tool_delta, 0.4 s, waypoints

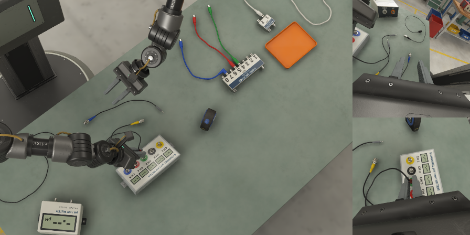R -13 1677 428, 62 75 22, 66 -34 -67, 8. L -115 1617 607, -67 56 -48, -66 -15 74, 34. Camera 1748, 6 95 31, 100 -6 0

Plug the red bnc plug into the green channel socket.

R499500502490498513492 L500498500500500500500
